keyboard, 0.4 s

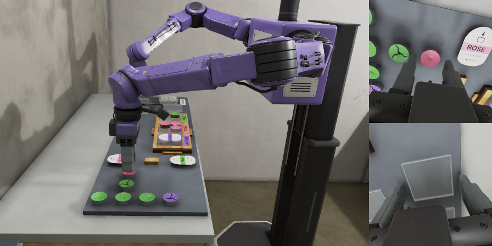R -177 404 1282, 0 100 0, -100 0 -4, 94. L -128 398 741, 0 100 0, -4 0 100, 46. Base. Camera 454, 2 36 93, 100 -4 0

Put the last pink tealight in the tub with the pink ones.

L> f17
